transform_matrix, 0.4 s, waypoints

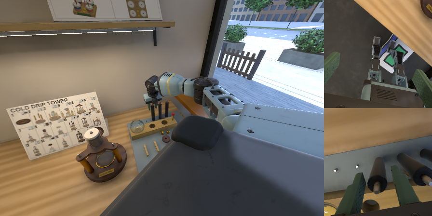R 564 -524 130, 15 -8 -98, -44 -90 1, 40. L 328 159 469, 0 0 -100, 0 -100 0, 110. Base. Head -50 38. Camera 95 -66 635, 51 -60 -62, -77 -64 0
right matrix: 0.887 -0.436 0.155 0.564 -0.428 -0.900 -0.083 -0.524 0.175 0.007 -0.985 0.130; gripper: 0.040
left matrix: 1.000 -0.001 -0.001 0.328 -0.001 -1.000 0.000 0.159 -0.001 0.000 -1.000 0.469; gripper: 0.110
base: 0.000 0.000 0.000
head: -0.874 0.663

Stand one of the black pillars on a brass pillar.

right matrix: 0.890 -0.432 0.147 0.564 -0.425 -0.902 -0.077 -0.524 0.166 0.006 -0.986 0.106
left matrix: 1.000 0.000 -0.001 0.329 0.000 -1.000 -0.001 0.159 -0.001 0.001 -1.000 0.469
base: 0.000 0.000 -0.001
head: -0.874 0.661
